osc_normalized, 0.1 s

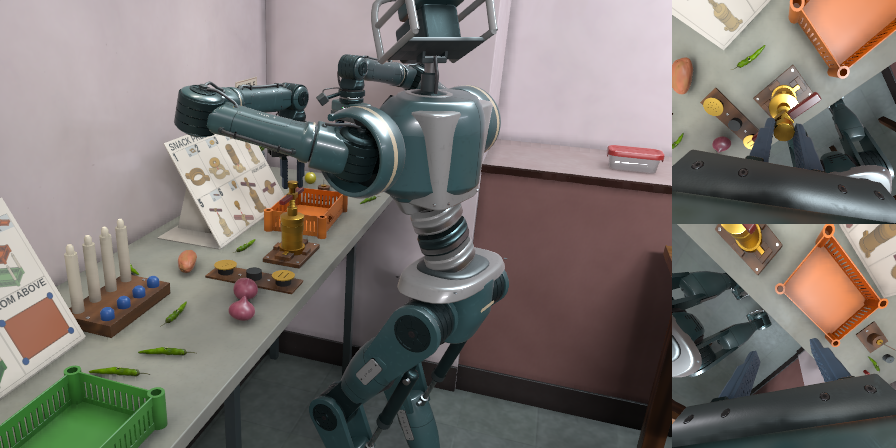R 321 -103 244, 0 0 -100, 98 -18 0, 70. L 322 117 193, 0 0 -100, -52 -86 0, 27. Base. Camera -665 1158 642, 59 -72 -36, -77 -64 3

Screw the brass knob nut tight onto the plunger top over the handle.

[0.000, 0.000, 0.000, 0.000, 0.000, 0.000, -0.28, 0.000, 0.000, 0.003, -0.003, -0.005, -0.278, 0.72, 0.000, 0.000, 0.000]
